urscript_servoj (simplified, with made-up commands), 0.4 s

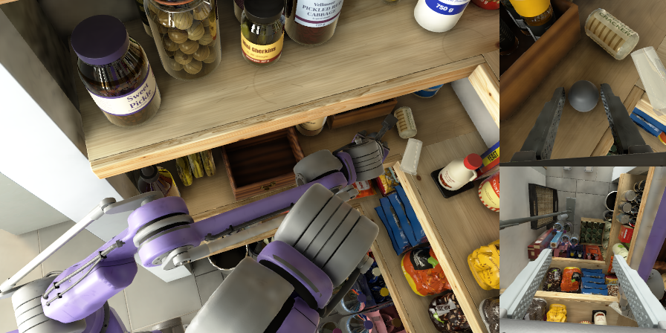R joints -33 28 39 -4 84 33, 406 77 357, 0 0 -100, 0 100 0, 80. L joints 7 47 99 -28 49 -135, 755 363 24, 51 43 -74, 64 -77 0, 46. Torso joints 298. Camera 316 17 952, 12 37 -92, 95 -30 0
right: servoj([-0.5804, 0.4915, 0.6849, -0.0680, 1.4675, 0.5843])
right: rq_move(0)
left: servoj([0.1266, 0.8266, 1.7226, -0.4822, 0.8614, -2.3588])
left: rq_move(108)
set_torso([0.298])

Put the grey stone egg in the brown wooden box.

right: servoj([-0.5805, 0.4900, 0.6859, -0.0680, 1.4674, 0.5843])
left: servoj([0.1256, 0.8205, 1.7207, -0.4829, 0.8616, -2.3576])
left: rq_move(255)
